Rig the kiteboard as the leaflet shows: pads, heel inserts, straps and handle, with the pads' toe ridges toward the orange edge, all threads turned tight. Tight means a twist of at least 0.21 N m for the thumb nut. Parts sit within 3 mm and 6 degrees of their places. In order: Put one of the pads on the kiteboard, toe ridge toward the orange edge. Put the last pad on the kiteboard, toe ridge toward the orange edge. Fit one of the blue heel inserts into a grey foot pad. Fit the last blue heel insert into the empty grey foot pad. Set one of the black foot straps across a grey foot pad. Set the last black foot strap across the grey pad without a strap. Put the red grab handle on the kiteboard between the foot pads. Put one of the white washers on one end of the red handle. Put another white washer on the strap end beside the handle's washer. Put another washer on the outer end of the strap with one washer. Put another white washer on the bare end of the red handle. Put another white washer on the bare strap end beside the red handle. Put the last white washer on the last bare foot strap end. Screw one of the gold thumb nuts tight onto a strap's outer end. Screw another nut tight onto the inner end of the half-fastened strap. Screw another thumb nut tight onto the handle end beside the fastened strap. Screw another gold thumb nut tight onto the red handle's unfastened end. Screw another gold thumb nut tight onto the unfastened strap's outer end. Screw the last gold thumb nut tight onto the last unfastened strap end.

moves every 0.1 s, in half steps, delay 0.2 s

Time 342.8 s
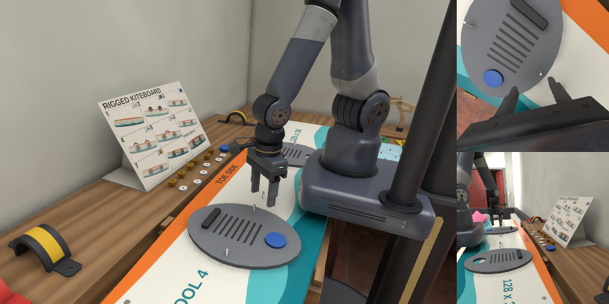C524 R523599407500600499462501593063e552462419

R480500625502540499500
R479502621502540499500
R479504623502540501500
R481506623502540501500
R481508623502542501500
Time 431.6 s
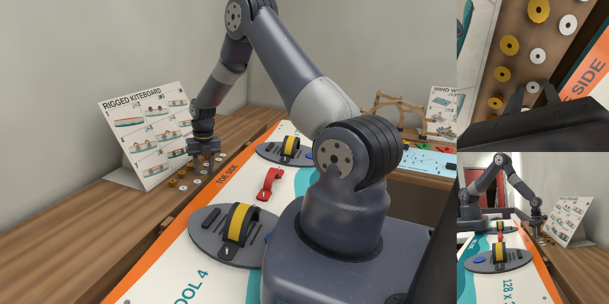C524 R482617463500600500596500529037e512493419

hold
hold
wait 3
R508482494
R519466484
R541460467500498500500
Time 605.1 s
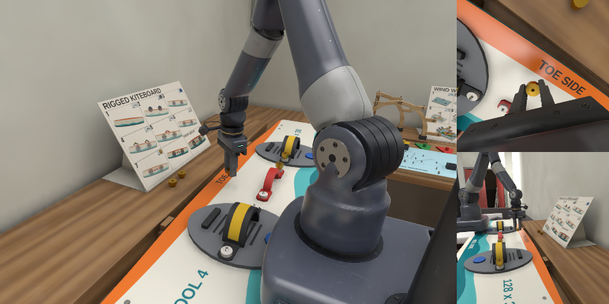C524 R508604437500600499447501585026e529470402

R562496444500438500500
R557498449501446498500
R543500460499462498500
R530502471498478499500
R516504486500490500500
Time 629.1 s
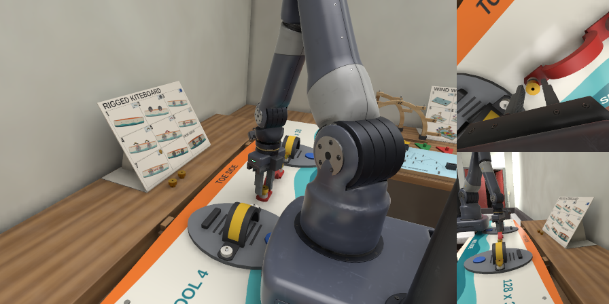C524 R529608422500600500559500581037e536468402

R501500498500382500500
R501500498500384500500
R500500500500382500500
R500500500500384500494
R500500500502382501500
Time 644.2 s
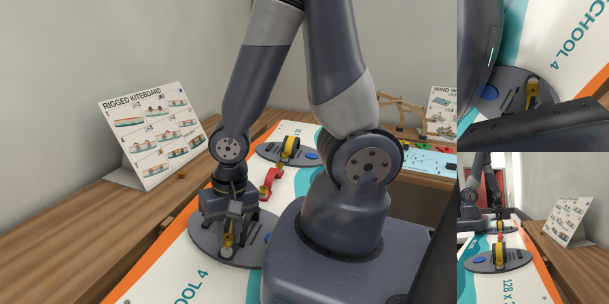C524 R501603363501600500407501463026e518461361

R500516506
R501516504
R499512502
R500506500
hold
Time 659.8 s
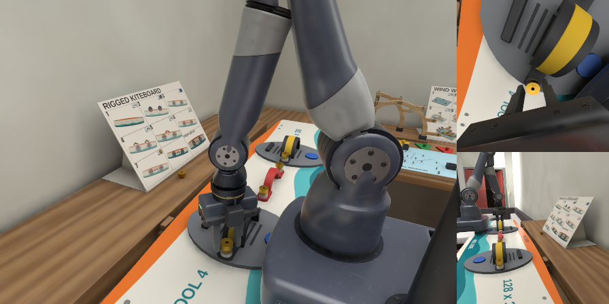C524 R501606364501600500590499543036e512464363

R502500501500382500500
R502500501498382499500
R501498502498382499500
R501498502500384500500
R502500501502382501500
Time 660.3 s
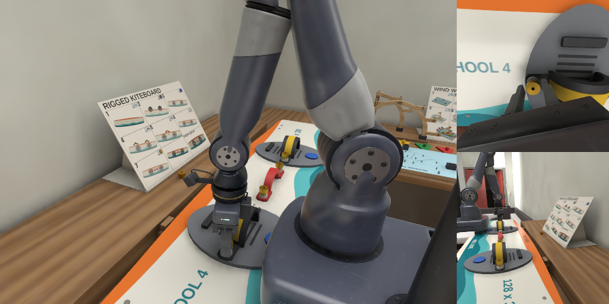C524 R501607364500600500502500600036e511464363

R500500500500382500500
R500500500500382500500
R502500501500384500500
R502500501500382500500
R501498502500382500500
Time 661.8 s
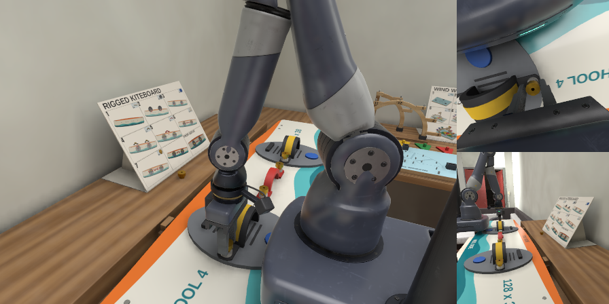C524 R501607364501600500458501409030e511464363

R502500501500616500500
R502500501498618499500
R502500501498618499500
R502500501500614500500
R502500501500616500500
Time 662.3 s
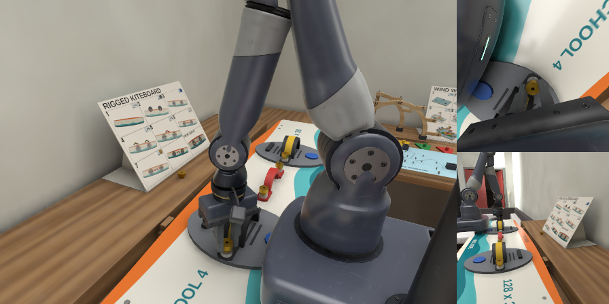C524 R501607364500600500406500467025e511464363

R502500501500618500500
R502500501500618500500
R502500501500618500500
R502500501500618500500
R502500501500616500500
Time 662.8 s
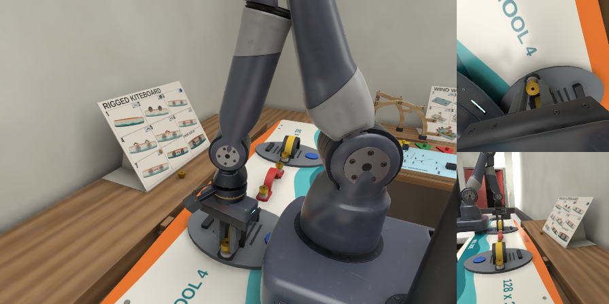C524 R501607364500600500435500576025e511464363

R502500501500616500500
R502500501500620500500
R502500501500618500500
R502500501500614500500
R501500502500616500500
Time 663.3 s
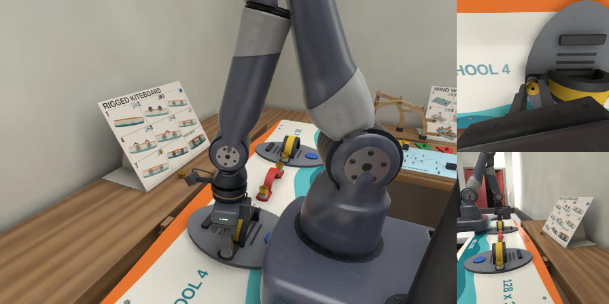C524 R501607364501600500538500592025e511464363

R501500502500616500500
R501500502500616500500
R501500502500618500500
R502500501500618500500
R502500501500616500500
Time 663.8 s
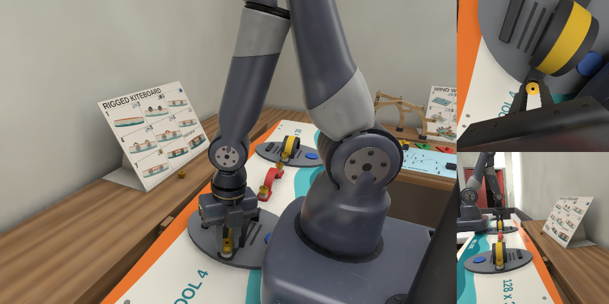C524 R501607364501600500598499520025e511464363

R502500501500618500500
R502500501500616500500
R502500501500616500500
R502500501500600500511
R502500501500518500500
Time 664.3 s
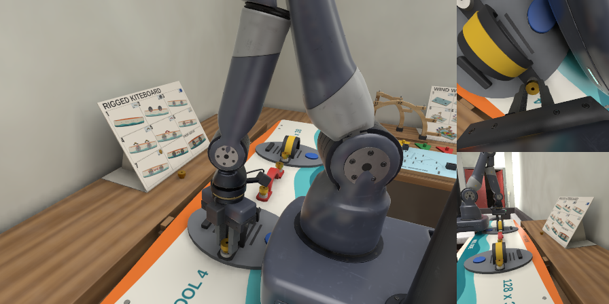C524 R501607364501600500562499421025e511464363

R501500502500434500500
R499500502500392500500
R500498500500386500500
R502498501500386500500
R502500501500386500500
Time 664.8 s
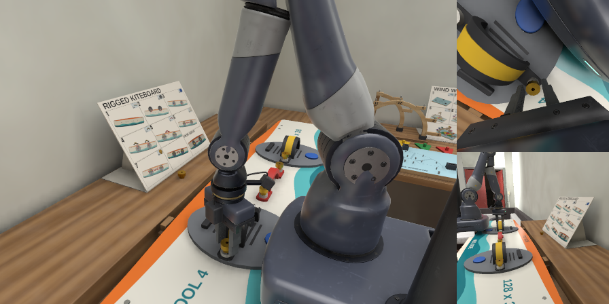C524 R501607365501600500566499425036e511464363

R500500500500384500500
R500498500500384500500
R501498502500384500500
R501500502500386500500
R500500500500386500500
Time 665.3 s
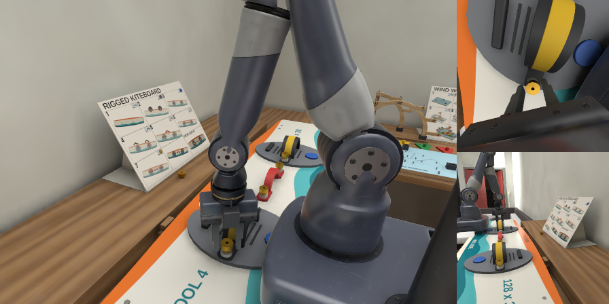C524 R501607364501600501597499523036e511464363

R500500500500384500500
R502500501500384500500
R502500501500384500500
R502498501500386500500
R502498501500384500500
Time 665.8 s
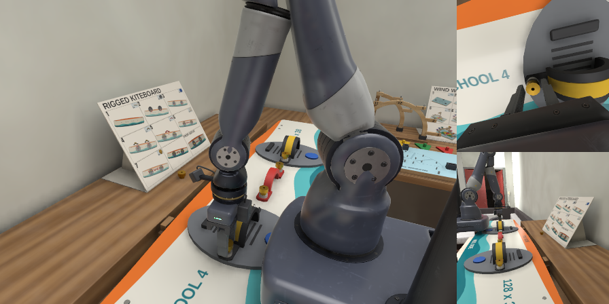C524 R501607364500600500525500597036e511464363

R502500501500386500500
R499500502500384500500
R499500502500384500500
R502500501500384500500
R502500501500382500500
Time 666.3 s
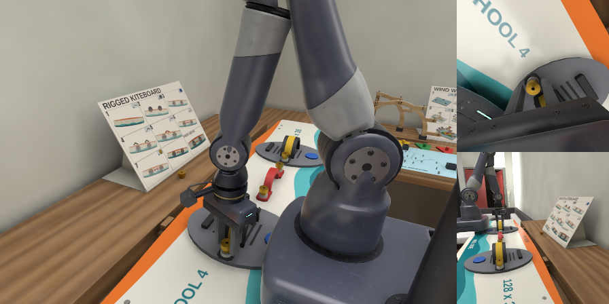C524 R501607364500600500427500568036e511464363

R502498501500386500500
R502498501502386501500
R500500500502384501494
R500500500500384500500
R501500502498396499500
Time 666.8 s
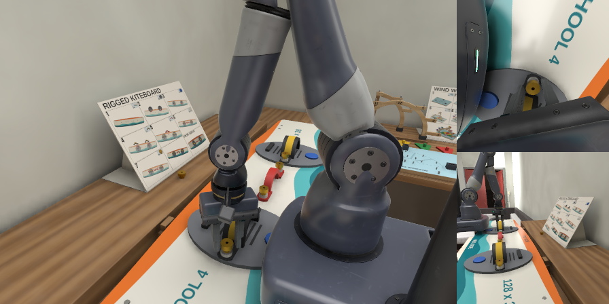C524 R501607364500600500405500467036e511464363

R501500502500434500500
hold
R500498500500496500500
R502498501
hold
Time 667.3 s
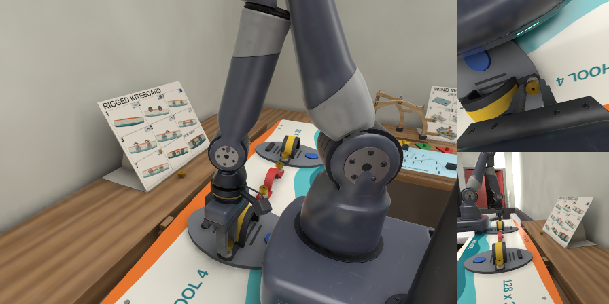C524 R501607364501600500452500412030e511464363

hold
hold
R500500500499550502485
R500500500499598502500
R502500501500618500500
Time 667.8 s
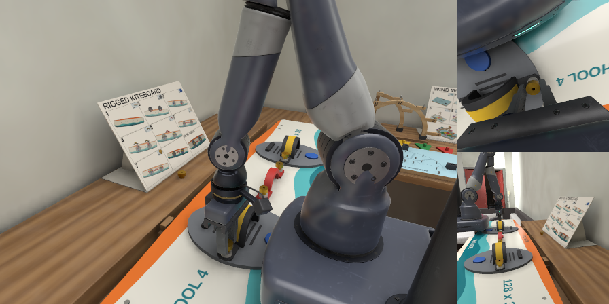C524 R501607364501600500448500414030e511464363

R502500501500620500500
R502500501500618500500
R502500501500618500500
R502500501500618500500
R502500501500618500500
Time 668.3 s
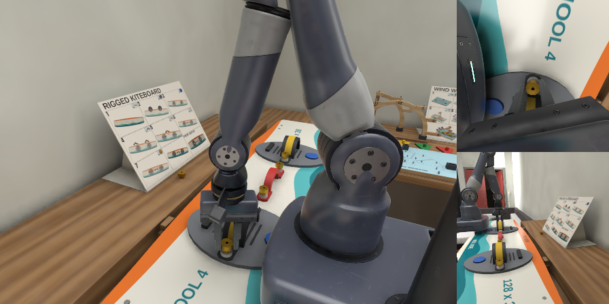C524 R501607364500600500400500507026e511464363

R502500501500620500500
R502500501500620500500
R502500501500618500500
R502500501500620500500
R502500501500616500500
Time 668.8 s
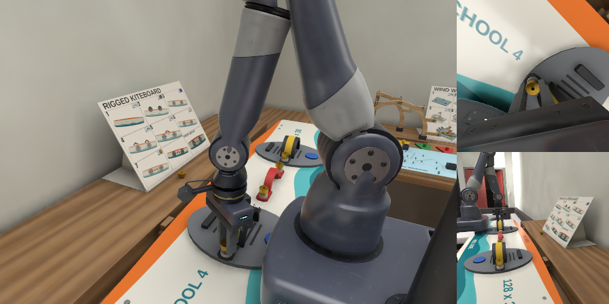C524 R501607364500600500463500593026e511464363

R502500501500614500500
R502500501500598500500
R502500501500578500500
R502500501500568500500
R502500501500568500500
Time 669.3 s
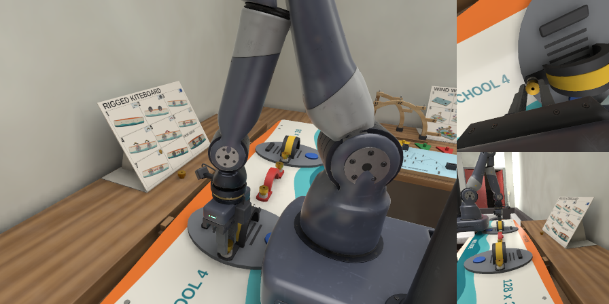C524 R501607364501600500558499582026e511464363

R502500501500568500500
R502500501500566500500
R502500501500568500500
R502500501500568500500
R502500501500568500500
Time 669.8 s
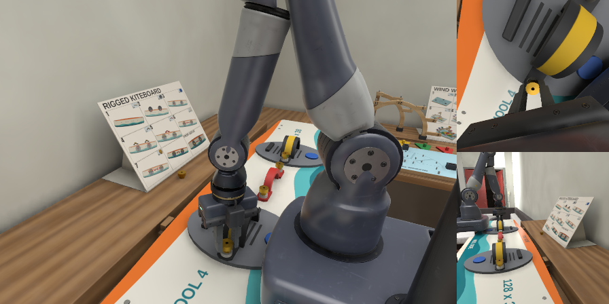C524 R501607364501600500595499532026e511464363

R502500501500564500500
R502500501500550500500
R502500501500534500500
R502500501500496500500
hold
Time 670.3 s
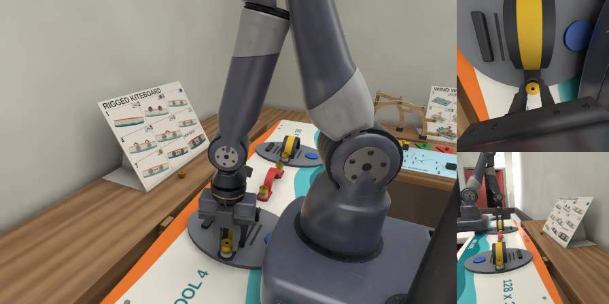C524 R501607364501600500597499476026e511464363

hold
hold
hold
R502500501500512500500
R502502501500522500500
R502502501500520500500
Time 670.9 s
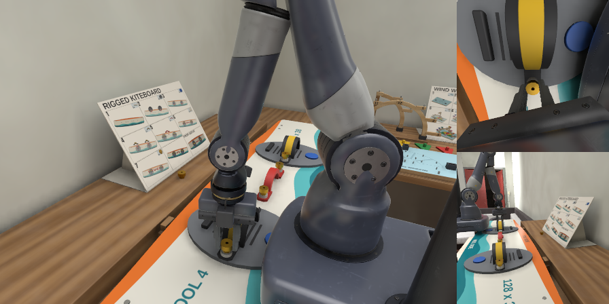C524 R501607364501600500598499482026e511464363

hold
hold
R502500501500500500500
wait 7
R502500501500500500513
hold
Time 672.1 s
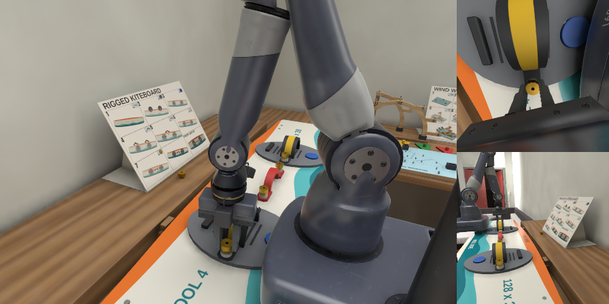C524 R501607364501600500597499474026e511464363

hold
hold
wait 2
R499478504
R497454510500494500500
R490438532500482500500
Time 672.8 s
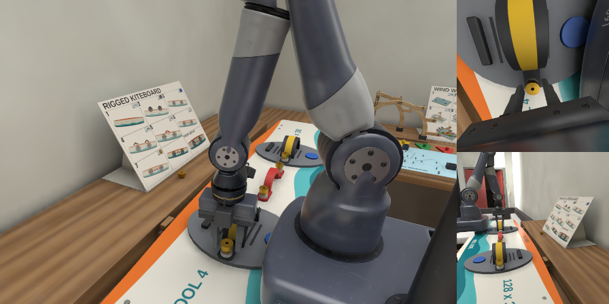C524 R501607364501600500597499474039e513463363

R478436560500470500505
R469452587500460500500
R463474604500454500500
R458490613501450498500
R458502615501448498500
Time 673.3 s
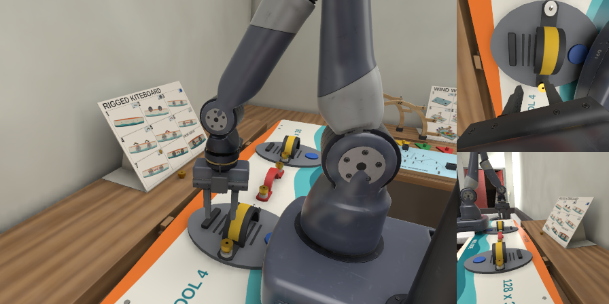C524 R496593376500600500600500494044e529457365

R457512617502446501500
R458518615502446501500
R458522615502444501500
R459524611500446500500
R458526615502446501500
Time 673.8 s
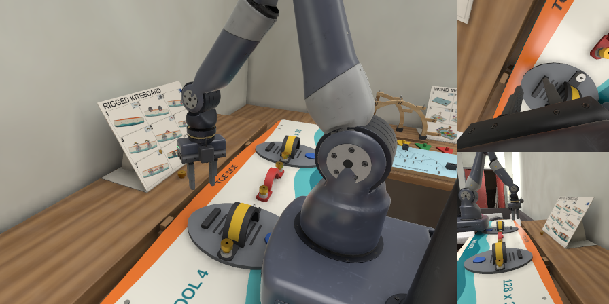C524 R483594409501600499589500546044e518466384

R458528613502448501500
R459532611502450501500
R460532605502454501500
R467530589502462501500
R472526575502470501500
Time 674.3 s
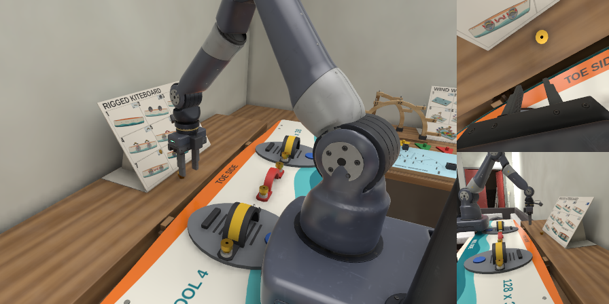C524 R472601437501600499560500580044e510477399

R480520553502482501500
R489516536500490500500
R493512519
R498506508502498501500
R499502502
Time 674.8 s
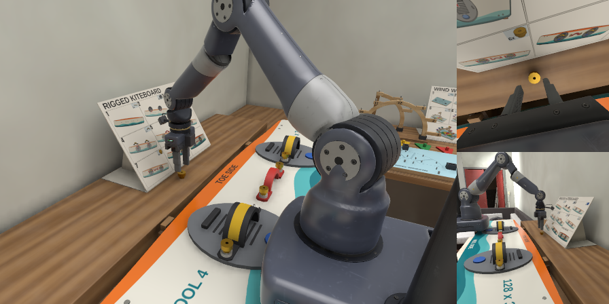C524 R465607455501600499539501592044e505490410

hold
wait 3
R502498499
R503498497
hold
hold
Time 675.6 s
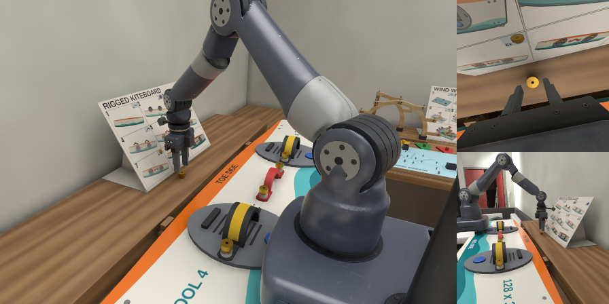C524 R464609456501600500538500592044e504491411

hold
R500510500
R500520500499500502500
R500526500
R500524500
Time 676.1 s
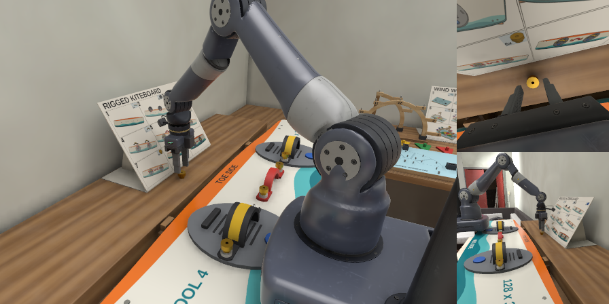C524 R464610456501600500538500592044e504491411

R500522500
R500518500
hold
R502502499
R502498499500500500460
